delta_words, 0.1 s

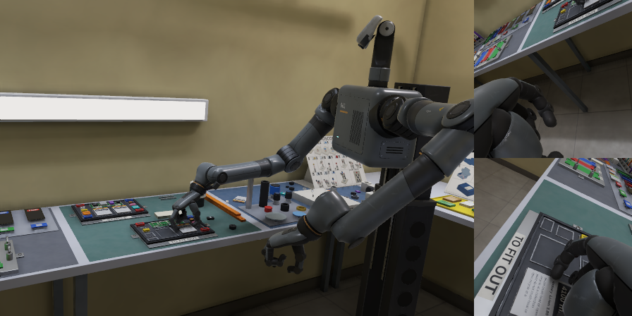R -144 570 1378, 12 98 -17, -91 4 -41, 30, tips 17 15 110, 27 78 111, 6 45 63, -14 43 56. L 151 489 948, -1 100 0, 93 1 -38, 16, tips 17 -24 108, 26 -69 109, 6 -44 75, -13 -40 66. Base. Camera 588, 2 21 98, 100 -8 0

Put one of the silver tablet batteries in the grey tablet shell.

R right 0 close 16t503517496i499485495m500500500r500500500 L right 0t500501500i500499499m500500500r500500500 B500500500
